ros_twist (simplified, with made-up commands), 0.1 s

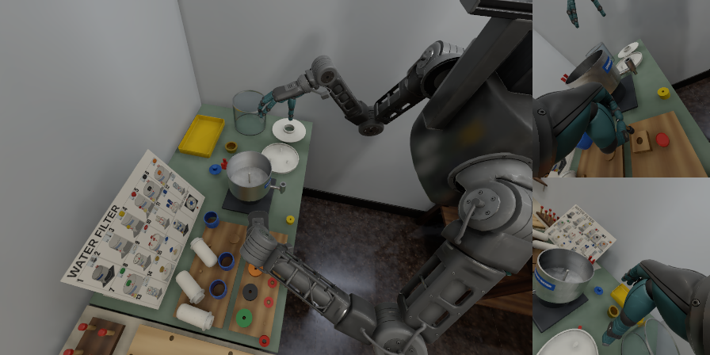R 507 -174 1036, 24 10 -97, 91 32 26, 96, tips 15 -12 123, 21 106 124, 4 106 125, -13 107 122. L 483 207 864, 2 -6 -100, -24 97 -7, 0, tips 18 -36 106, 19 -53 108, 6 -44 68, -10 -41 61. Base. Camera 434 517 1638, 8 -56 -82, -98 -19 3

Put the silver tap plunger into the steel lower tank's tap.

right_twist: {linear: {x: 0.000, y: 0.000, z: 0.000}, angular: {x: 0.00, y: 0.00, z: 0.00}}
right_gripper: {position: 0.096}
right_thumb: {thumb_x: 0.000, thumb_y: 0.000, thumb_z: 0.000}
right_index: {index_x: 0.000, index_y: 0.000, index_z: 0.000}
right_middle: {middle_x: 0.000, middle_y: 0.000, middle_z: 0.000}
right_ring: {ring_x: 0.000, ring_y: 0.000, ring_z: 0.000}
left_twist: {linear: {x: -0.042, y: -0.178, z: 0.148}, angular: {x: 0.00, y: 0.00, z: 0.00}}
left_gripper: {position: 0.000}
left_thumb: {thumb_x: 0.000, thumb_y: 0.000, thumb_z: 0.000}
left_index: {index_x: 0.000, index_y: 0.000, index_z: 0.000}
left_middle: {middle_x: 0.000, middle_y: 0.000, middle_z: 0.000}
left_ring: {ring_x: 0.000, ring_y: 0.000, ring_z: 0.000}
cmd_vel: {linear: {x: 0.000, y: 0.000}, angular: {z: 0.00}}
